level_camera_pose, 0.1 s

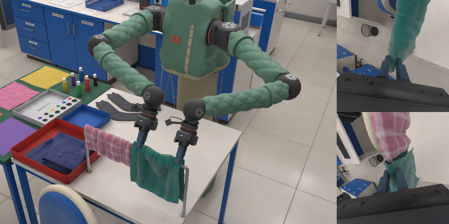R -80 957 1175, -25 86 -44, 42 50 76, 17. L 80 957 1085, -24 87 -44, 42 50 76, 17. Base. Camera 1242, 2 56 83, 100 -4 0
R480739544475586456542550576017 L520739521476587456542550576017 B500500500

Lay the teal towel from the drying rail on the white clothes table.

R480739544475586456542550576015 L520739521476587456542550576014
